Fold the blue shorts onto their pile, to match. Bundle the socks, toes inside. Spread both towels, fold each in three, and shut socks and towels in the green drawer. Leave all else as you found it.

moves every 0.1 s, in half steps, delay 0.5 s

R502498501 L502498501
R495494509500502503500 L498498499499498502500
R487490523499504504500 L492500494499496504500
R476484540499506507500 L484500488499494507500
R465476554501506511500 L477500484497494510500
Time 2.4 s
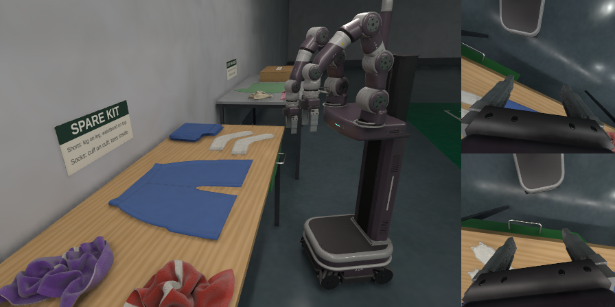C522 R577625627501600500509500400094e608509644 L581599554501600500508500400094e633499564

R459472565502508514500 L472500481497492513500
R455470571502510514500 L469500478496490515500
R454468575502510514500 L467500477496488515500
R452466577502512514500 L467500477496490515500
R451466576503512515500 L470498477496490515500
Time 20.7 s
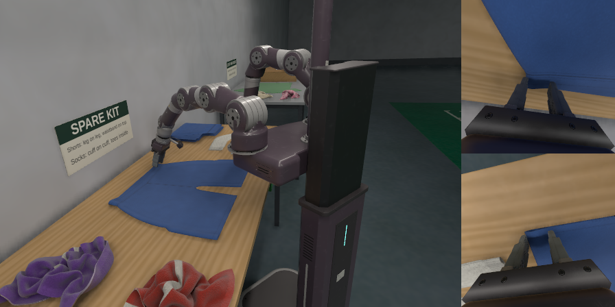C522 R516648584499600500476500403041e533524570 L402647582467594510471500404041e459556531

R503504500 L500502500
R503504500 L501504498
R501502498 L500504497
R501502498 L500502497
R501504498 L501502498
L500502500
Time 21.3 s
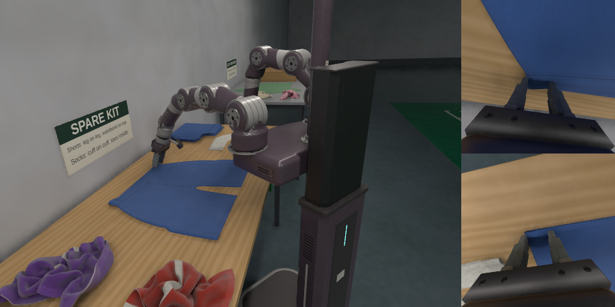C522 R516649583499600500476500403041e532525571 L402648582467594510471500404041e459557531

R501504498 L500502500
hold
L500502500
L500504500
R501502498500500500496 L501504498500500500496
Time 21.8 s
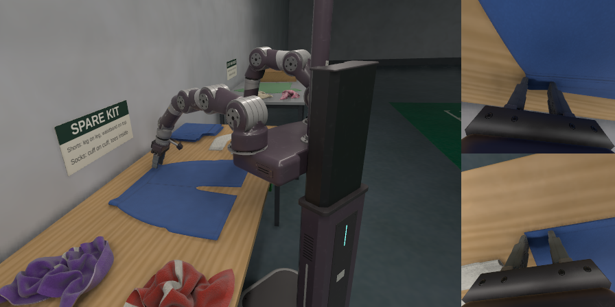C522 R516650583499600500476500403041e532526571 L401649582467594510471500404041e459559531

hold
R503504500
L500502500
hold
hold
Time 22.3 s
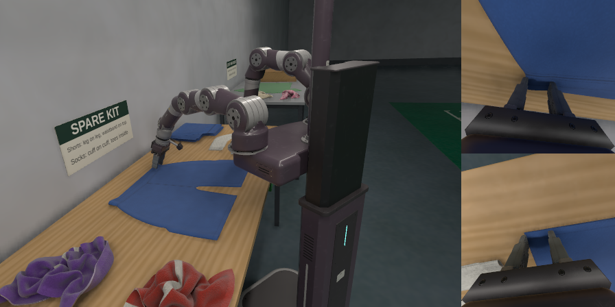C522 R516650583499600500476500403041e532526571 L401649582467594509471500404041e459560531

L501504498
hold
hold
hold
hold
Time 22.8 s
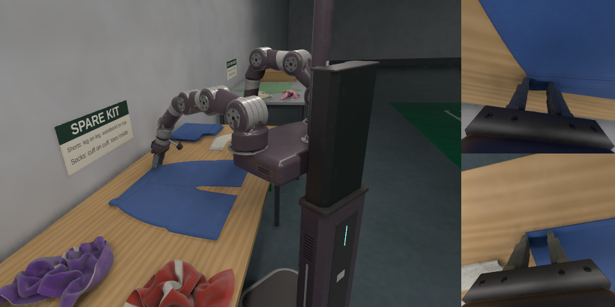C522 R516650583499600499476499403037e532526571 L401649582467594509471499404037e459560531

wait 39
R503504500501500498495 L500502500501500498495
hold
L501504498502500501497
R503504500502500501497 L501504498
hold
hold
R503504500500500500497 L501504498500500500497
hold
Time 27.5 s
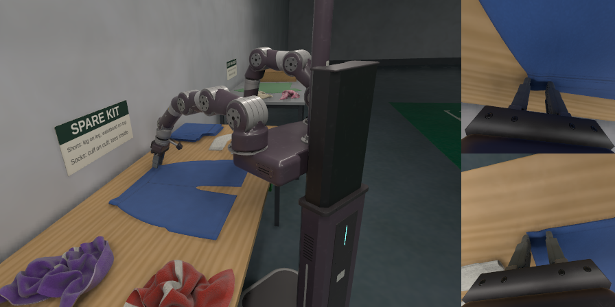C522 R516650583500600499476499403032e532526571 L401649582467594510471500404030e459560530

R503504500501500498497 L501504498500500500497
hold
R503504500500500500497 L503504500500500500497
hold
R503504500500500500497 L500504500500500500497
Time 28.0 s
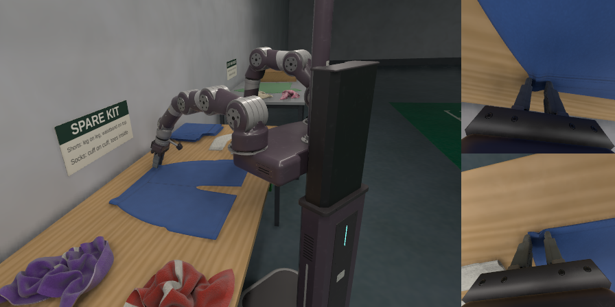C522 R516650583499600499476499403027e532526571 L401649582467594510471500404027e459560530

hold
R503504500503500500497 L501504498500500500497
hold
R503504500500500500497 L503504500500500500497
hold
